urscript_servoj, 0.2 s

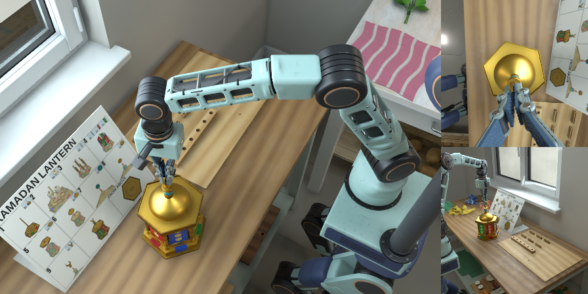R joints -46 28 -18 81 9 72 98, 479 297 285, 0 0 -100, 95 33 0, 3. Torso joints 343. Base. Camera 70 757 1242, 29 -51 -81, -87 -50 1
servoj([-0.8013, 0.4901, -0.3166, 1.4151, 0.1595, 1.2616, 1.7106])
rq_move(250)
set_torso([0.343])
set_base([0.000, 0.000, 0.0000])

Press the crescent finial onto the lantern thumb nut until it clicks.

servoj([-0.7984, 0.4926, -0.3171, 1.4019, 0.1597, 1.2732, 1.7091])
rq_move(217)
set_base([0.000, 0.000, 0.0002])
